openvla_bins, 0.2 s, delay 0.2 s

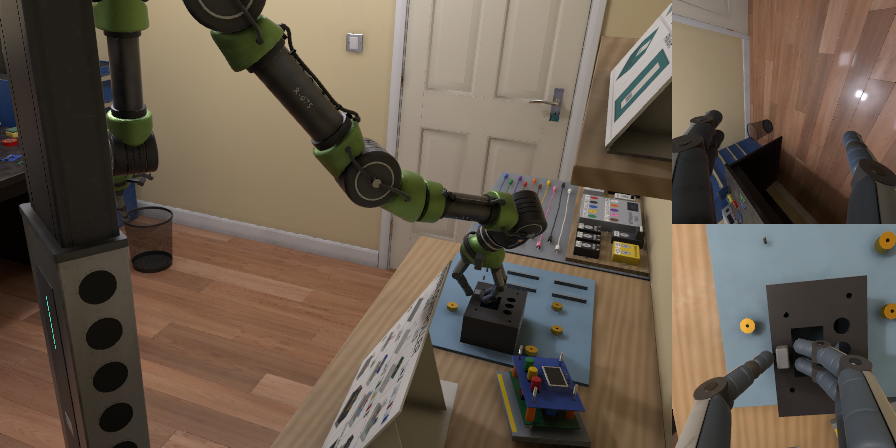R 310 148 1350, 6 80 60, 92 18 -34, 22, tips 0 -20 145, 12 19 146, -12 19 147. L -595 -80 1851, 16 41 90, -28 89 -36, 126, tips 0 75 145, 12 -74 147, -12 -74 147. Base. Camera 1620, 3 -91 -41

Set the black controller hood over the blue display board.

128 128 128 128 128 128 21 128 130 128 128 127 128 128 127 129 128 128 128 128 128 128 255 128 128 128 128 128 128 128 128 128 128 128 128
